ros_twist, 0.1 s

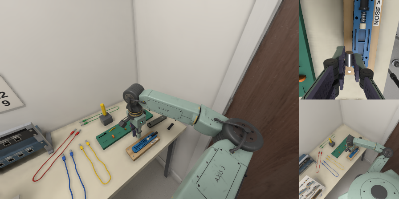R 616 -78 91, 1 1 -100, -91 -42 -1, 13. Base. Camera 240 -27 566, 79 -25 -57, -30 -95 0

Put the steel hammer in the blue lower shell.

twist: {linear: {x: -0.028, y: -0.086, z: -0.089}, angular: {x: -0.02, y: 0.00, z: -0.04}}
gripper: {position: 0.000}
cmd_vel: {linear: {x: 0.000, y: 0.000}, angular: {z: 0.00}}
